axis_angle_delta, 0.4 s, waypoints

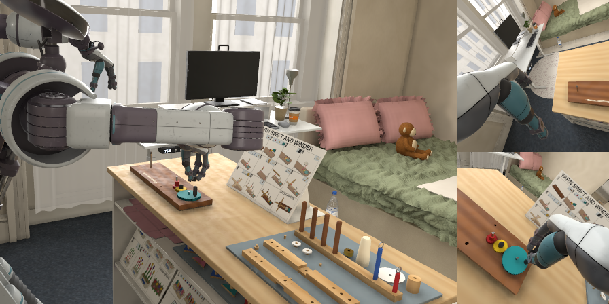R 644 114 119, 0 -1 -100, 98 19 0, 7, tips 21 44 154, 34 70 154, 9 73 155. L 454 576 382, 0 0 -100, -82 -57 0, 119, tips 21 14 152, 30 -130 154, 6 -130 154. Base. Camera -233 -1396 755, 54 79 -29, 84 -54 7

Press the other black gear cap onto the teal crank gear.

right position: -0.9 1.7 -1.6; rotation: 0.10 0.24 0.97 2.0; gripper: 0.0; thumb: 0.0 1.0 -0.3; index: -0.1 -0.4 -0.1; middle: -0.1 -0.6 -0.3
left position: 0.0 0.0 0.0; rotation: -0.45 -0.88 -0.17 0.1
base: 0.0 0.0 0.0
